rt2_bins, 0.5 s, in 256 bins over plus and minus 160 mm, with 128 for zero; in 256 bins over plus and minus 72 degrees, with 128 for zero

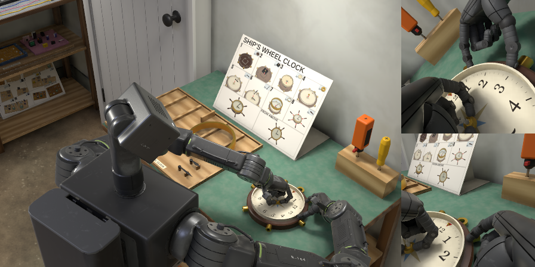R 570 -194 833, -13 66 -74, 98 20 1, 41, tips 17 3 104, 15 75 106, 5 37 61, -8 34 54, -18 33 49. L 553 -107 818, 0 0 -100, -91 42 0, 3, tips 14 -27 90, 22 -49 91, 5 -37 60, -9 -34 53, -18 -33 48. Base. Camera -530 -652 2054, 61 48 -63, 61 -79 -1

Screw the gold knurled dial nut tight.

0 128 128 128 128 128 128 134 128 128 128 128 128 128 128 128 128 128 128 128 128 128 128 128 127 128 128 128 68 255 129 124 126 128 132 126 128 128 125 128 128 126 128 128 125 128 128 128
